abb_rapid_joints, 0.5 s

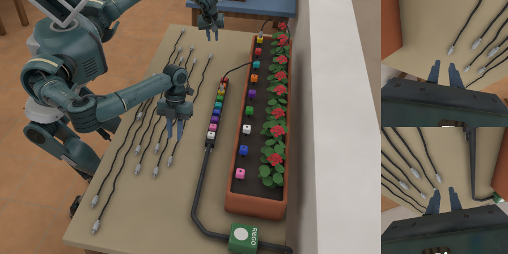R joints 108 40 -100 92 -91 104 -34, 503 -267 113, 4 -33 -94, 99 -12 8, 22. L joints 116 50 -112 86 -90 94 -49, 527 366 117, 8 27 -96, -98 -13 -12, 22. Torso joints 251. Base. Camera 735 -1097 1000, -15 70 -70, 98 21 0
T_ROB_R: MoveAbsJ [107.7,40.5,-100.1,91.5,-91.1,104.5,-34.2], vmax, fine, tool0;
T_ROB_R: g_MoveTo 22.3;
T_ROB_L: MoveAbsJ [115.7,50.0,-111.8,85.6,-89.5,93.9,-49.4], vmax, fine, tool0;
T_ROB_L: g_MoveTo 22.3;
Set_torso [251.3];
Set_base [0.0,0.0,0.0];

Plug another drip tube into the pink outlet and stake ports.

T_ROB_R: MoveAbsJ [107.2,39.1,-110.3,94.2,-94.1,102.4,-36.8], vmax, fine, tool0;
T_ROB_L: MoveAbsJ [111.1,45.4,-117.7,87.5,-96.7,95.3,-52.0], vmax, fine, tool0;
Set_base [0.2,0.0,0.0];
